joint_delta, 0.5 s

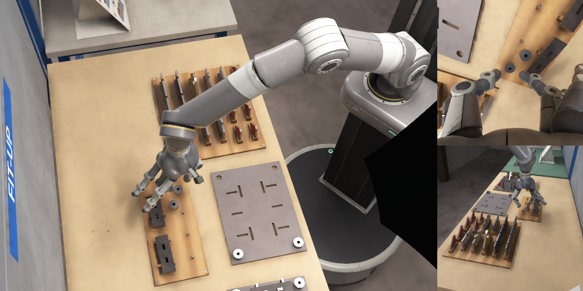R joints 17 49 -18 86 7 53 -43, 621 -304 72, 5 0 -100, 97 -24 5, 37, tips 0 -31 176, 30 124 157, 0 29 178, -30 122 159. Torso joints 837. Base. Camera 1134 242 1477, -41 -33 -85, -66 75 3

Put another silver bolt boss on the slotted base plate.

R504513503496506486501501t500500500i500500500m500500500r500503497 B500500500
